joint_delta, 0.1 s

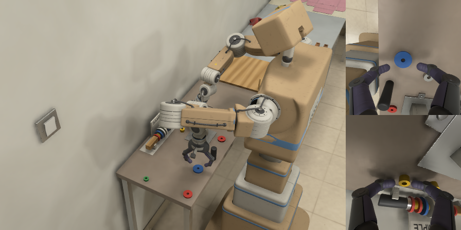R joints 86 0 -118 79 -48 -22 57, 468 -39 6, 39 15 -91, -35 94 0, 32, tips 0 -24 130, 0 24 131. L joints 98 29 -124 128 -61 -14 14, 272 228 36, 0 0 -100, 98 18 0, 56, tips 0 36 136, 0 -36 136. Torso joints 475. Base. Camera -216 1265 1275, 39 -66 -64, -87 -49 -2

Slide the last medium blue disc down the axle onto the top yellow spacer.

R496499498497505497497499t500500500i500500500 L500500500500500500500501t500500500i500501499 B500500500
